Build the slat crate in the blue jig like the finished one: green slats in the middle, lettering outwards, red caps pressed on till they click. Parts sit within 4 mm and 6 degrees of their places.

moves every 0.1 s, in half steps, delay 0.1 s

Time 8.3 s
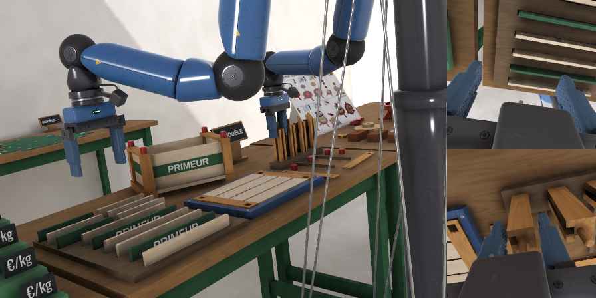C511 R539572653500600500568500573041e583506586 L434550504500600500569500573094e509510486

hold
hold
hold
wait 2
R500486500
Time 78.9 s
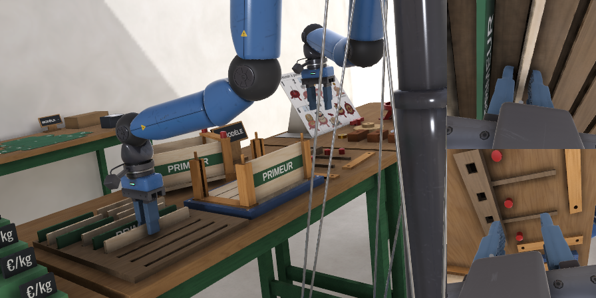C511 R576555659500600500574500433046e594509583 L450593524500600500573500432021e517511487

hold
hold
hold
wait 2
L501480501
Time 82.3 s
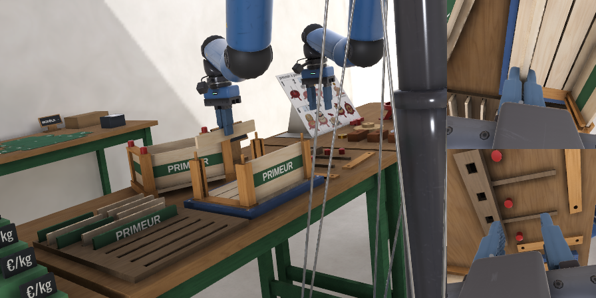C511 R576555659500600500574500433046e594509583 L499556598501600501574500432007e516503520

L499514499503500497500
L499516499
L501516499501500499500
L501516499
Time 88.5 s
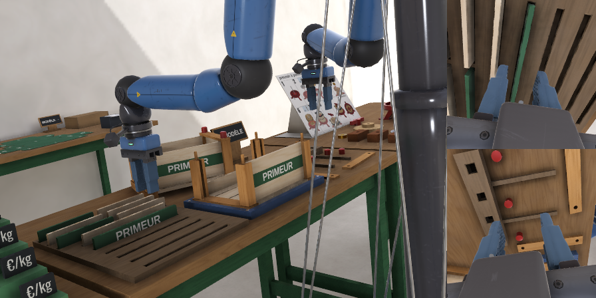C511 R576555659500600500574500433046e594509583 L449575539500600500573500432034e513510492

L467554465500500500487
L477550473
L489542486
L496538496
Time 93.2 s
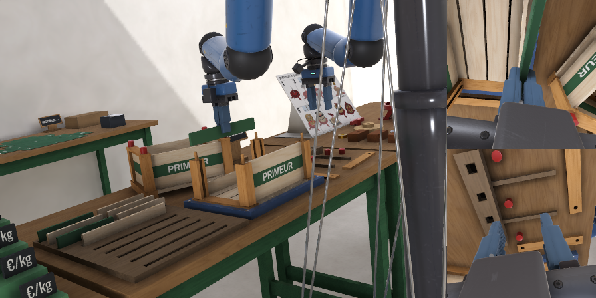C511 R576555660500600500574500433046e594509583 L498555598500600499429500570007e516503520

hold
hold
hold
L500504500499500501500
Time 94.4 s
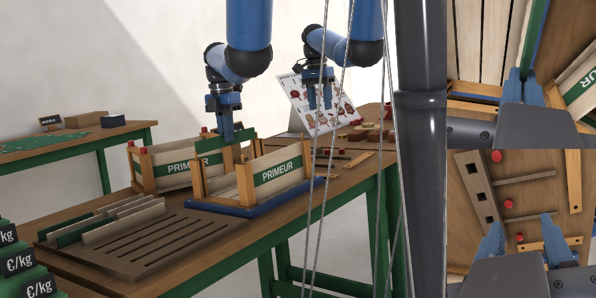C511 R576555659500600500574500433046e594509583 L499561598498600497427500568007e517502521

L503506503
L503502503
L501502501
L501504501501500499500
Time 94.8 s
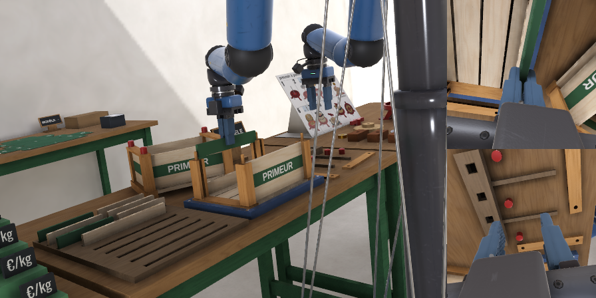C511 R576555659500600500574500433046e594509583 L499563599497600497427500568007e517502522

L500506500503500497500
L497510497504500496500
L497512497506500497500
L499508499
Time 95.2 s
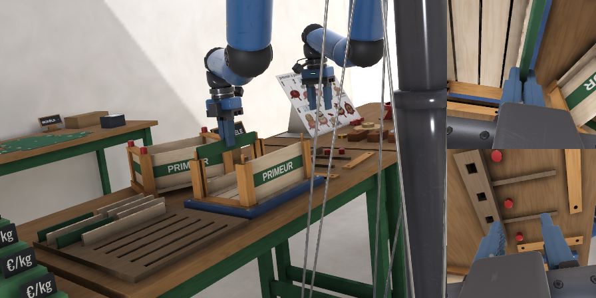C511 R576555659500600500574500433046e594509583 L499565599500600499426500568007e516503521

hold
hold
L500520500
L501542499
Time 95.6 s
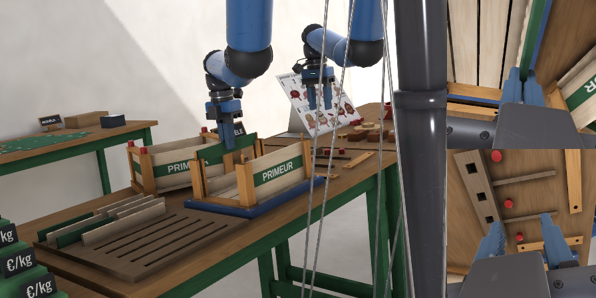C511 R576555659500600500574500433046e594509583 L499566599500600500427500568007e516503521

L500552497
L500552500
L500540500
L500526500
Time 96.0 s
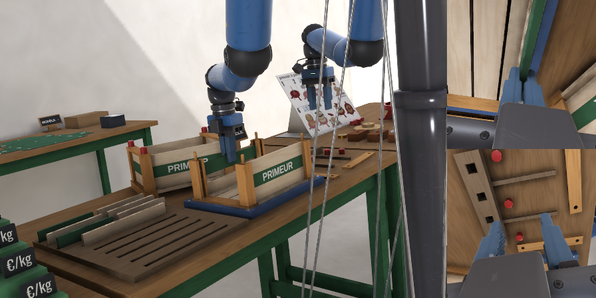C511 R576555659500600500574500433046e594509583 L499577598500600500427500568007e516502522

L500512500
hold
hold
L500502497500500500527
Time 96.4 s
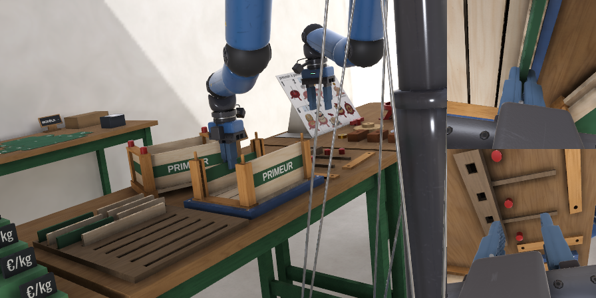C511 R576555659500600500574500433046e594509583 L499580598500600500427499568007e516502523

hold
hold
hold
L500500500
hold
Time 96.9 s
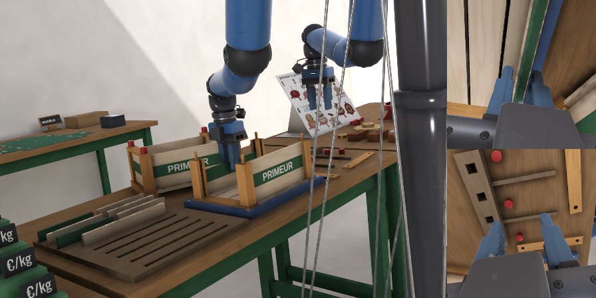C511 R576555659500600500574500433046e594509583 L499580598500600500427500568034e516502522

L500486500
L499462501
L483448500500516500500
L455444499499542499500
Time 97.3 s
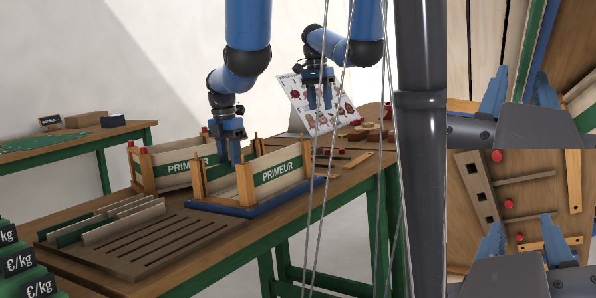C511 R576555659500600500574500433046e594509583 L499576599500600500427499568034e516502522

L435448496499558499500
L432456493500564500500
L438468484500566500500
L447480476499566501500
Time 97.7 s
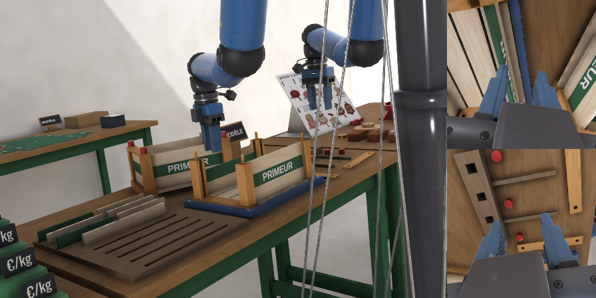C511 R576555659500600500574500433046e594509583 L485564597500600500465500594034e511502521

L454490469499566501500
L458496465500566500500
L459500462500566500500
L459500462500566500500
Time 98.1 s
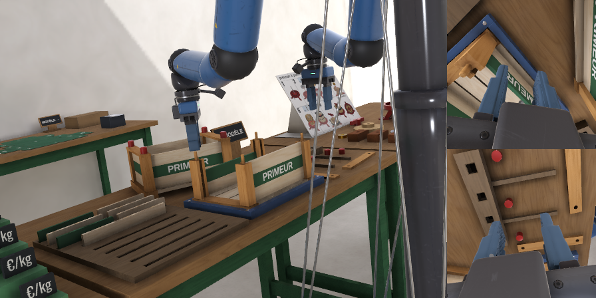C511 R576555659500600500574500433046e594509583 L474562590500600500515500599034e508503517

L459500462500566500500
L459500462500568500500
L460500464499568501500
L458498465500566503500
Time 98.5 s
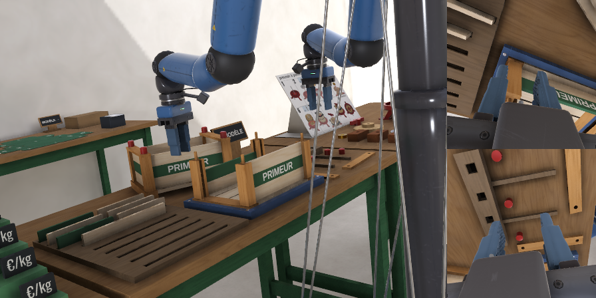C511 R576555659500600500574500433046e594509583 L465562582501600500562500578034e506504513

L457500464500566500500
L459500462500566500500
L460502461500566500500
L461504459499566501500
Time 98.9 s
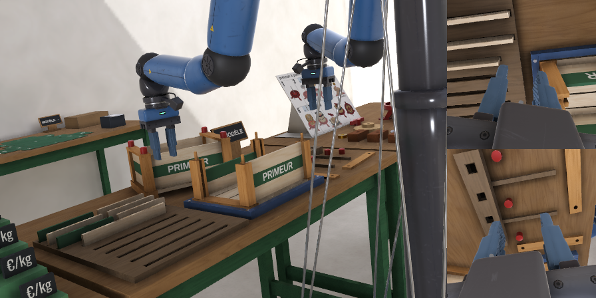C511 R576555659500600500574500433046e594509583 L456562573500600500592500538034e504505509

L464508457499566501500
L467514454500566500500
L472520450500566500500
L476526446500566500500
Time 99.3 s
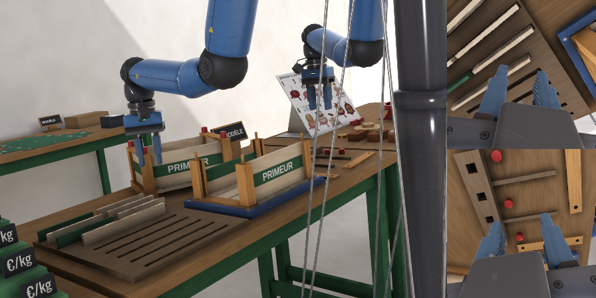C511 R576555659500600500574500433046e594509583 L447565563500600500599500488034e503506505

L479530443500566500500
L477530444501562501500
L483526453499552501500
L488518467499538501500
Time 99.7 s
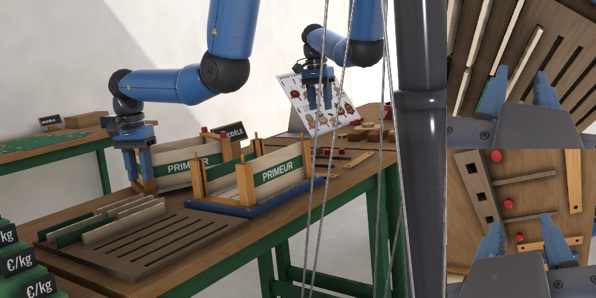C511 R576555659500600500574500433046e594509583 L443571552501600501585500448034e504507501

L493510481500524500500
L497504491
hold
hold
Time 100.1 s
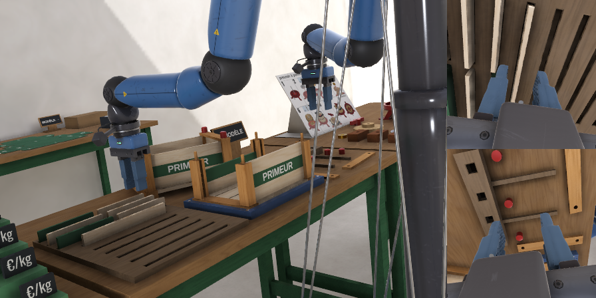C511 R576555659500600500574500433046e594509583 L441573547500600500573500432034e504508499

L490516490
L478534477
L471548467
L467554465501500501487
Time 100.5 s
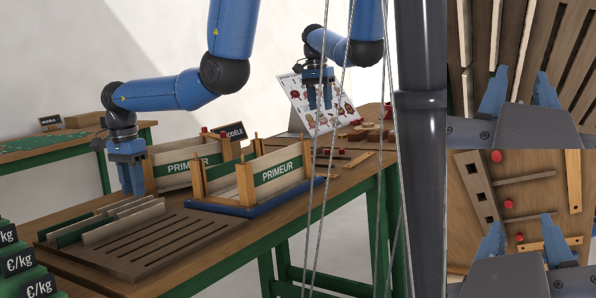C511 R576555659500600500574500433046e594509583 L439577545500600500573500432034e503507499

L475550474
L488544487499500501500
L496538496
L500530500
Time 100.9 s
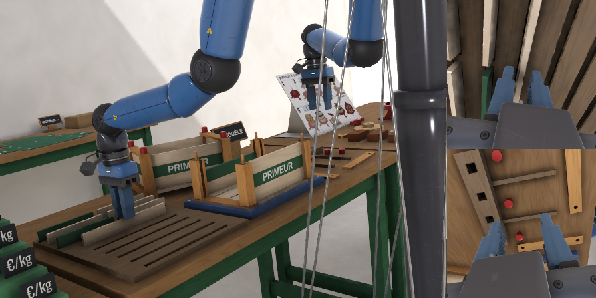C511 R576555659500600500574500433046e594509583 L434590539500600500573500432021e498506500

L501518499
hold
hold
L500498500500500500479
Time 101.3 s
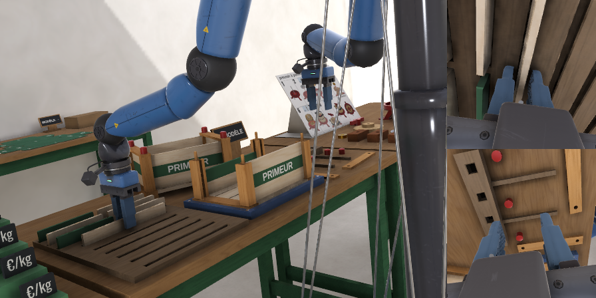C511 R576555659500600500574500433046e594509583 L434593539500600500573500432021e497505500

hold
hold
hold
hold
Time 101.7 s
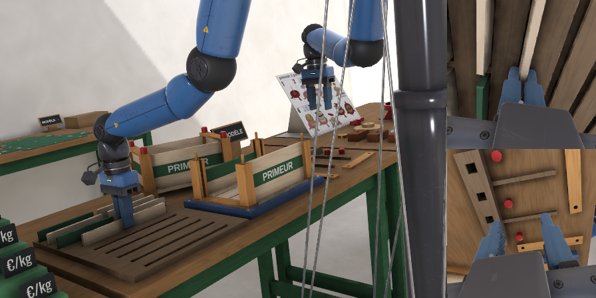C511 R576555659500600500574500433046e594509583 L434593539500600500573500432007e497505500

hold
L501478501
L501456504
L505438517
L506424533
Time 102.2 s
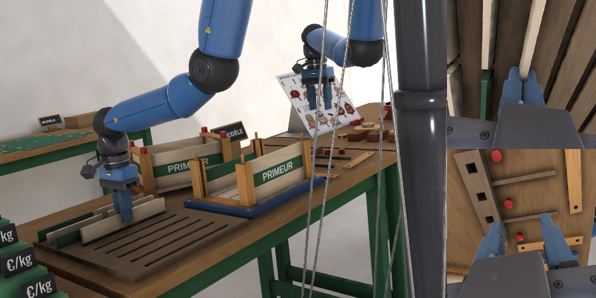C511 R576555659500600500574500433046e594509583 L434588540500600500573500432007e499506499

L507410543
L510404546
L513404548
L520410553
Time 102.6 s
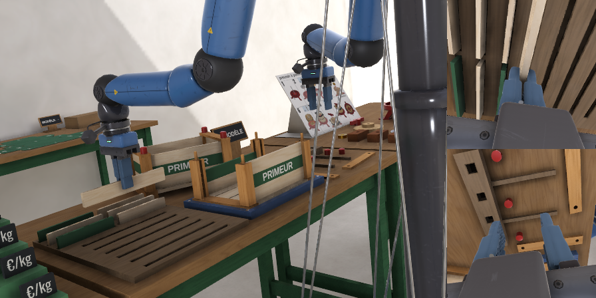C511 R576555659500600500574500433046e594509583 L436566550499600500573500432007e500506502

L541434563
L562458571
L576480571
L585494569
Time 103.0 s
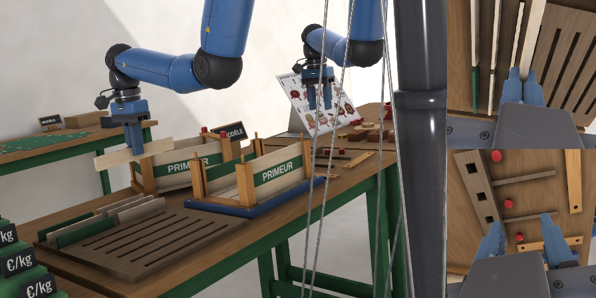C511 R576555659500600500574500433046e594509583 L446553564499600500573500432007e502505508

L589500564
L590500560
L592500559
L593500557
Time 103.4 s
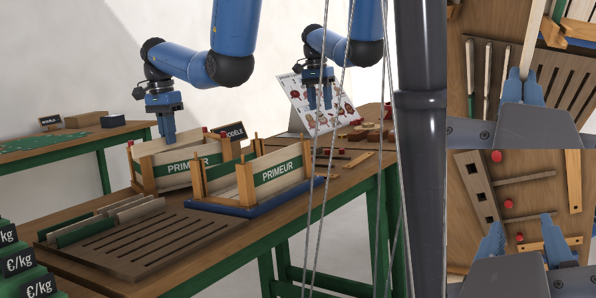C511 R576555659500600500574500433046e594509583 L467553579499600499573500432007e509505512

L593500558
L593500558
L591500555
L581500550
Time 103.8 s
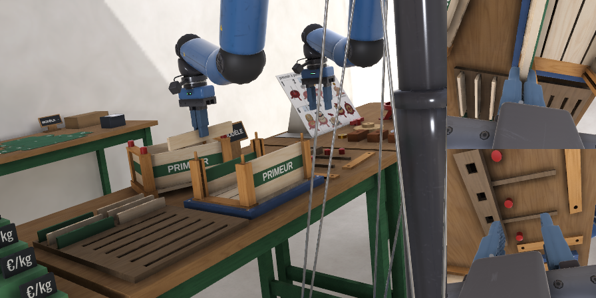C511 R576555659500600500574500433046e594509583 L488553592499600499573500432007e514504517

L559508535
L532516519
L513510507
L504502502
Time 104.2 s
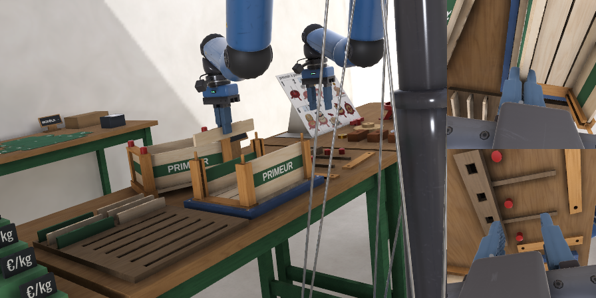C511 R576555660500600500574500433046e594509583 L499556598500600499573500432007e516503521

hold
hold
L500502500501500499500
L500508500
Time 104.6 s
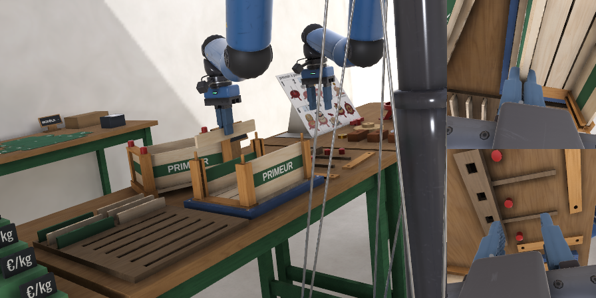C511 R576555659500600500574500433046e594509583 L499556599500600500573500432007e516503521

L500512500503498497500
L500514500
L500516497503500497500
L500516500
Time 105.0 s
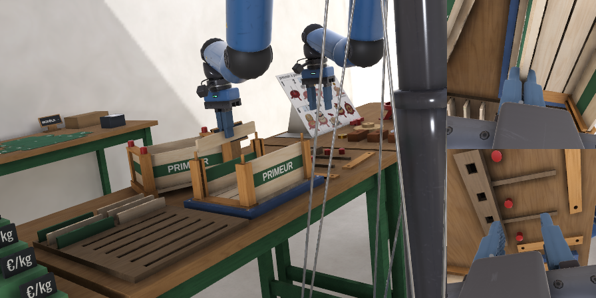C511 R576555659500600500574500433046e594509583 L499559599502600502574500432007e516503520

L500516500
L500514500
L500510497
L497506497
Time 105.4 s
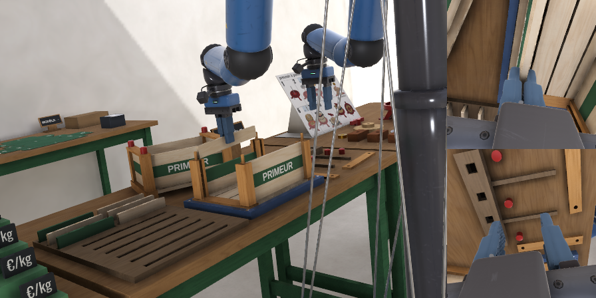C511 R576555659500600500574500433046e594509583 L499562599502600502574500432007e516503519

L496502496
L497502497
L499504499500500503500
L500506500497500503500
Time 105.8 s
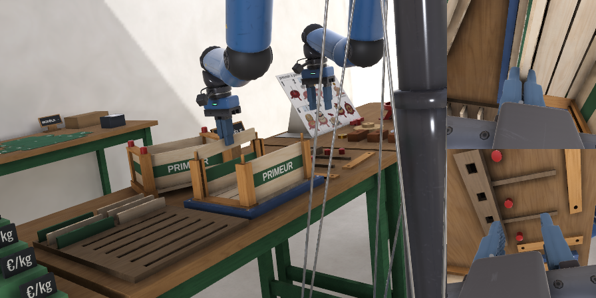C511 R576555659500600500574500433046e594509583 L498563598502600502574500432007e516504519

L503510500497500503500
L501512501497500503500
L501508501497500503500
hold
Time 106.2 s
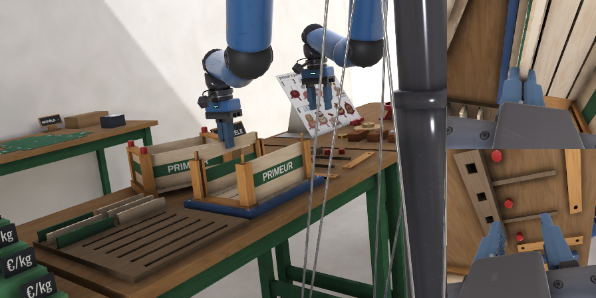C511 R576555659500600500574500433046e594509583 L499565598500600500574500432007e516503520

hold
hold
L500514500
L500528500
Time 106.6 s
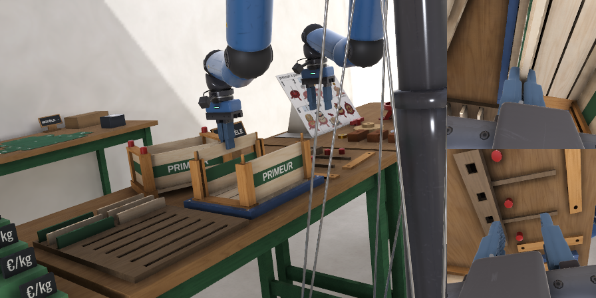C511 R576555659500600500574500433046e594509583 L499566598500600500574500432007e516503521

L500526500
L500520500
hold
L501502499
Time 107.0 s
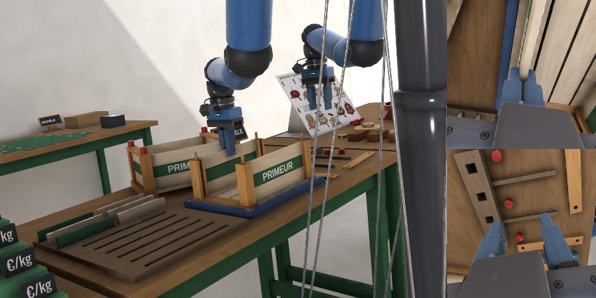C511 R576555659500600500574500433046e594509583 L499571598500600500574500432007e516503521

hold
hold
hold
L500502500500500500527
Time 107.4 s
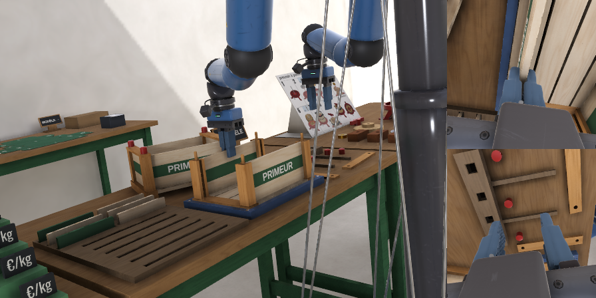C511 R576555659500600500574500433046e594509583 L499571598500600500574500432007e516503521

hold
hold
hold
hold
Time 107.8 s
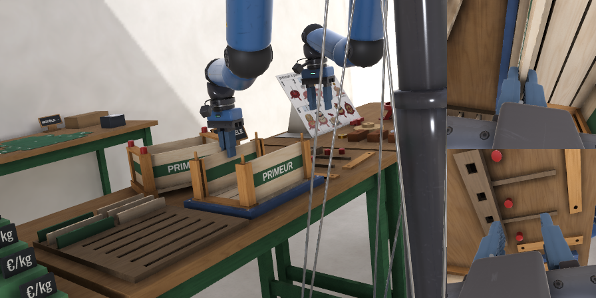C511 R576555659500600500574500433046e594509583 L499571598499600500574500432017e516503521

L500498500
L500490500
L499468499
L486448497
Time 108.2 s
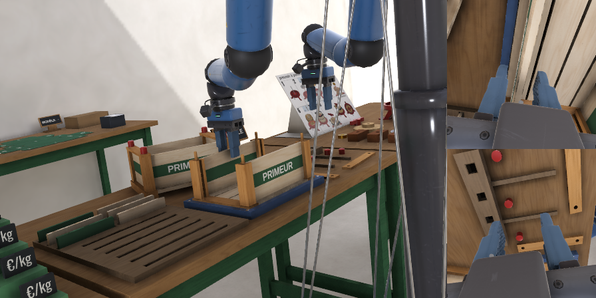C511 R576555659500600500574500433046e594509583 L499570598500600500574500432034e516503520

L456440489
L426444480
L404466475
L393488472
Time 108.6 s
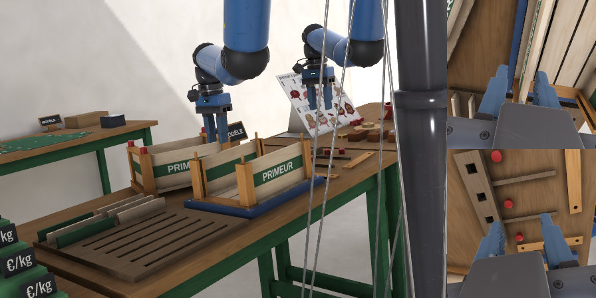C511 R576555659500600500574500433046e594509583 L490559596500600500574500432034e514503519

L392502470
L393508472
L393510472
L395510470
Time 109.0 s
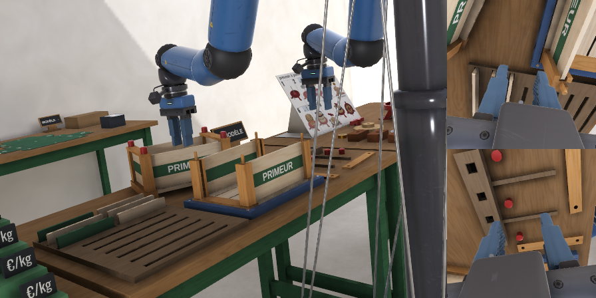C511 R576555659500600500574500433046e594509583 L463558589500600500574500432034e502500520

L393510472
L393510472
L399508472
L409506474
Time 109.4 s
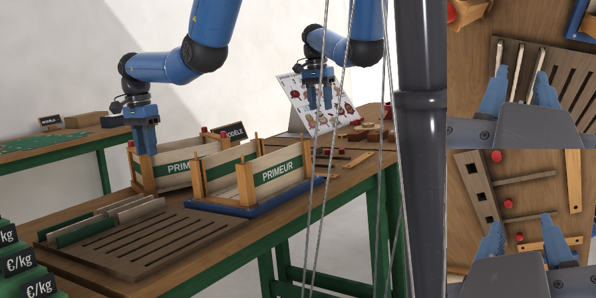C511 R576555659500600500574500433046e594509583 L439561582500600500574500432034e489494522

L431504480500502500500
L456504489
L482502495
hold
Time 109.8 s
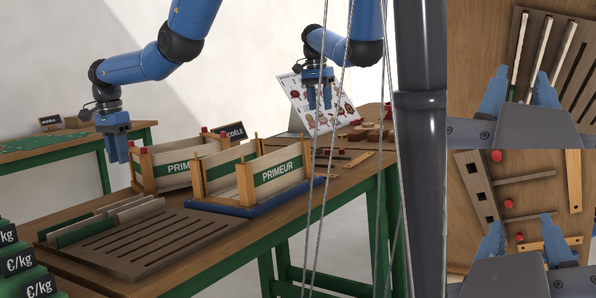C511 R576555659500600500574500433046e594509583 L425562579501600500573499432034e482489524

L500498500
L500498500
R500502500 L500500500
R500512500e500512500 L500512500e501514499
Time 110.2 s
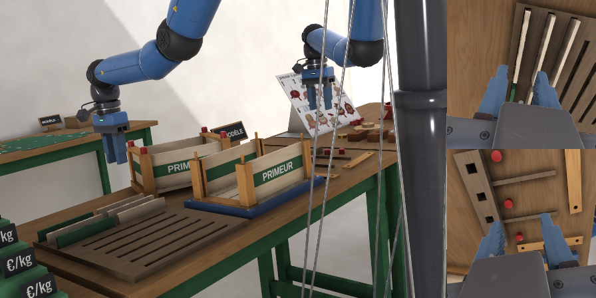C511 R576555659500600500574500433046e594509583 L425562579500600500573500432034e482489524

R500528500e500530500 L500528500e501532499
R500540500e500542500 L500542500e501542499
R500548500e500542500 L500548500e500542500
R500550500e501542499 L500548500e499540501
